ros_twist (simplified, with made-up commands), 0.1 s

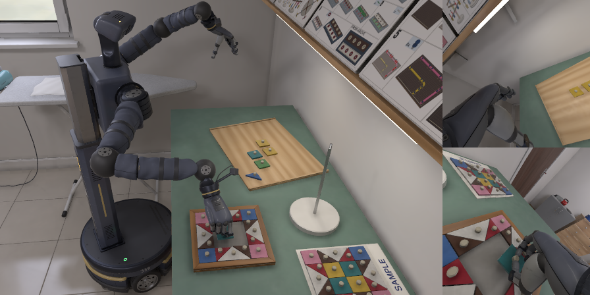R 166 -744 865, 0 -4 -100, -4 -100 4, 3, tips 18 34 106, 18 58 108, 6 45 62, -10 42 56, -22 41 51. L 538 -91 1218, 0 0 -100, -100 0 0, 96, tips 15 12 123, 21 -106 124, 4 -106 125, -13 -107 122, -28 -104 102. Base. Camera -251 -1422 1740, 42 72 -56, 87 -49 2

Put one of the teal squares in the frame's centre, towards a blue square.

right_twist: {linear: {x: -0.010, y: -0.007, z: -0.032}, angular: {x: 0.02, y: -0.01, z: -0.12}}
right_gripper: {position: 0.000}
right_thumb: {thumb_x: 0.000, thumb_y: 0.000, thumb_z: 0.000}
right_index: {index_x: 0.000, index_y: 0.000, index_z: 0.000}
right_middle: {middle_x: 0.000, middle_y: 0.000, middle_z: 0.000}
right_ring: {ring_x: 0.000, ring_y: 0.000, ring_z: 0.000}
right_little: {little_x: 0.000, little_y: 0.000, little_z: 0.000}
left_twist: {linear: {x: 0.000, y: 0.000, z: 0.000}, angular: {x: 0.00, y: 0.00, z: 0.00}}
left_gripper: {position: 0.096}
left_thumb: {thumb_x: 0.000, thumb_y: 0.000, thumb_z: 0.000}
left_index: {index_x: 0.000, index_y: 0.000, index_z: 0.000}
left_middle: {middle_x: 0.000, middle_y: 0.000, middle_z: 0.000}
left_ring: {ring_x: 0.000, ring_y: 0.000, ring_z: 0.000}
left_little: {little_x: 0.000, little_y: 0.000, little_z: 0.000}
cmd_vel: {linear: {x: 0.000, y: 0.000}, angular: {z: 0.00}}
